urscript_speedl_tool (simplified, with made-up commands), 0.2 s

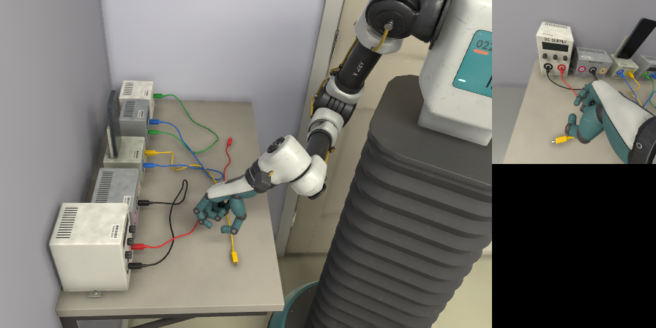R -2 715 609, -14 91 -38, -94 0 33, 9, tips 17 30 106, 18 64 108, 6 44 74, -10 40 66, -21 39 59. Base. Camera 786, 6 65 76, 100 -9 0

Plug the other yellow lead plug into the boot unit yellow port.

speedl(in_tool([-0.056, -0.048, 0.007, 0.27, -0.19, -0.63]), a=5)
rq_move(231)
set_thumb([0.000, 0.000, 0.000])
set_index([0.000, 0.000, 0.000])
set_middle([0.000, 0.000, 0.000])
set_ring([0.000, 0.000, 0.000])
set_little([0.000, 0.000, 0.000])
set_base([0.000, 0.000, 0.00])
